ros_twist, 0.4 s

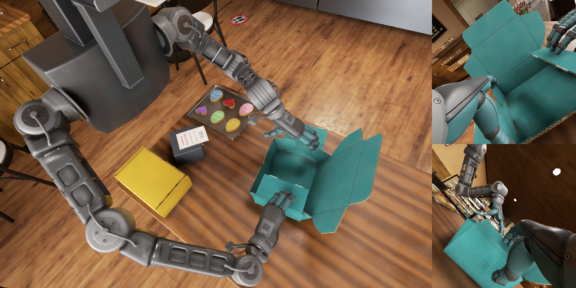R 602 31 75, 9 76 -64, -22 64 73, 65, tips 15 7 125, 21 87 126, 4 86 125, -13 87 122. L 505 235 89, 2 1 -100, -98 -21 -2, 96, tips 16 36 106, 21 -130 107, 4 -131 108, -13 -131 104. Base. Camera 698 -239 839, -45 36 -82, 77 63 -14

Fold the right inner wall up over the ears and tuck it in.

right_twist: {linear: {x: 0.001, y: -0.001, z: -0.007}, angular: {x: 0.00, y: 0.00, z: 0.00}}
right_gripper: {position: 0.063}
right_thumb: {thumb_x: 0.000, thumb_y: 0.000, thumb_z: 0.000}
right_index: {index_x: 0.000, index_y: 0.000, index_z: 0.000}
right_middle: {middle_x: 0.000, middle_y: 0.000, middle_z: 0.000}
right_ring: {ring_x: 0.000, ring_y: 0.000, ring_z: 0.000}
left_twist: {linear: {x: 0.008, y: 0.006, z: 0.000}, angular: {x: 0.04, y: -0.18, z: 0.12}}
left_gripper: {position: 0.096}
left_thumb: {thumb_x: 0.000, thumb_y: 0.000, thumb_z: 0.000}
left_index: {index_x: 0.000, index_y: 0.000, index_z: 0.000}
left_middle: {middle_x: 0.000, middle_y: 0.000, middle_z: 0.000}
left_ring: {ring_x: 0.000, ring_y: 0.000, ring_z: 0.000}
cmd_vel: {linear: {x: 0.000, y: 0.000}, angular: {z: 0.000}}
